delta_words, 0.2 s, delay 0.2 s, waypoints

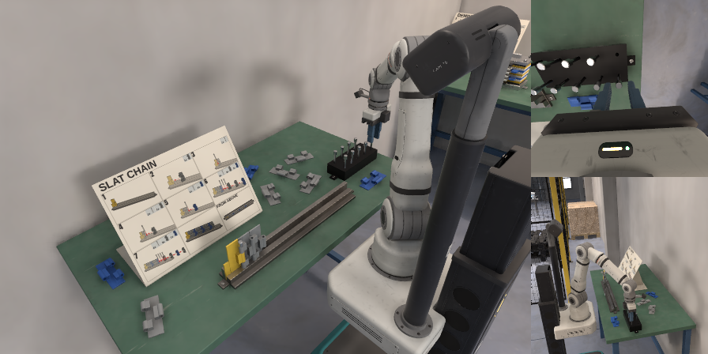R 358 685 1174, 0 100 0, 73 0 68, 30. Base. Camera 782, -4 58 81, 100 6 0

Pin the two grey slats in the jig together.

R down 5 ccw 1 close 30 B500500499
